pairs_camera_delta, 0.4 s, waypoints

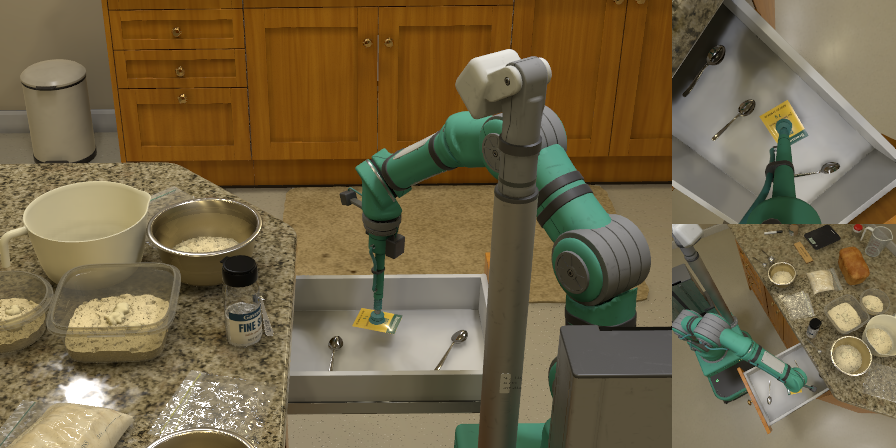R 78 182 2112, -2 85 52, 63 -40 67, 0. Camera 1262, -1 -86 -50

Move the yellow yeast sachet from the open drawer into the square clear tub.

position x=-12 y=-64 z=-37 rotation rx=+7.3 ry=-5.4 rz=+9.1
